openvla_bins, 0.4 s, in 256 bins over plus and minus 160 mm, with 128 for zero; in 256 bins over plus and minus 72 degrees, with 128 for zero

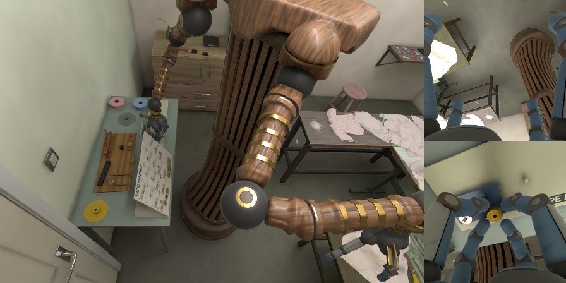R -379 -55 1621, -10 60 79, 87 -33 36, 35, tips 0 -27 178, 27 -1 179, 0 27 178, -27 0 179. L 461 322 742, -10 60 79, -90 28 -32, 195, tips 0 110 179, 110 0 179, 0 -110 179, -110 0 179. Base. Camera 1339, 10 -60 -79

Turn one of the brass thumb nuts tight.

128 127 128 136 78 62 37 128 132 128 124 129 128 128 125 128 132 128 128 128 128 128 128 128 128 255 128 128 128 128 128 128 128 128 128 128 128 128 128 128 128
